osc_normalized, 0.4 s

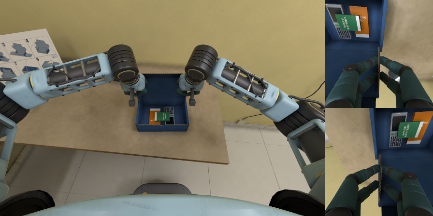R 503 -103 175, 40 -1 -92, 4 100 0, 0, tips 19 -4 129, 19 9 129, -19 7 129, -19 -6 128. L 500 103 177, 40 2 -92, -4 100 0, 0, tips 18 6 131, 19 -6 130, -19 -7 130, -19 6 130. Base. Head 0 56. Camera 125 0 602, 56 0 -83, 0 -100 0

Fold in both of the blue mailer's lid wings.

[-0.194, -0.001, -0.137, 0.000, -0.540, 0.004, 1.00, 0.000, 0.000, 0.000, 0.000, 0.000, 0.000, 0.000, 0.000, 0.000, 0.000, 0.000, 0.000, -0.194, 0.004, -0.136, 0.006, -0.536, 0.011, 1.00, 0.000, 0.000, 0.000, 0.000, 0.000, 0.000, 0.000, 0.000, 0.000, 0.000, 0.000, 0.000, 0.000, 0.000, 0.000, 0.000, 0.000]
